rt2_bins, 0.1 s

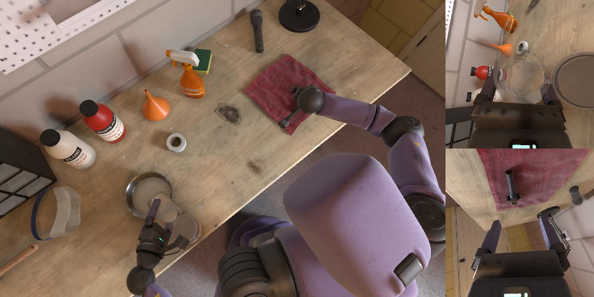R 460 -179 139, 49 -31 -81, 75 63 21, 68. L 232 324 157, 85 -39 -36, -47 -25 -84, 66. Camera 94 168 895, 34 -6 -94, -28 -96 -4

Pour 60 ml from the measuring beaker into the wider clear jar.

0 128 128 128 128 128 128 1 127 127 128 132 123 128 18
